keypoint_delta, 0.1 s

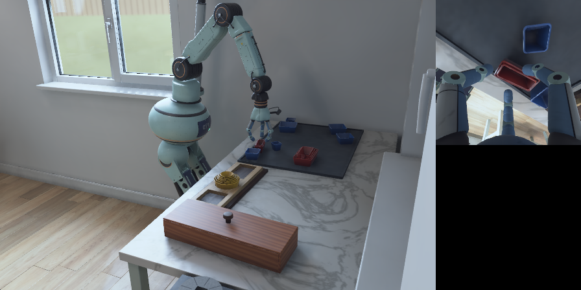R 176 637 1722, -1 100 -1, -25 -1 -97, 56, tips 0 -38 146, 31 18 146, -31 18 146. Base. Camera 700, -1 36 93, 100 4 0

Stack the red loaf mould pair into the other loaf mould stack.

R500501500501501504499501496t500500500i501500500m499501500 B500500500
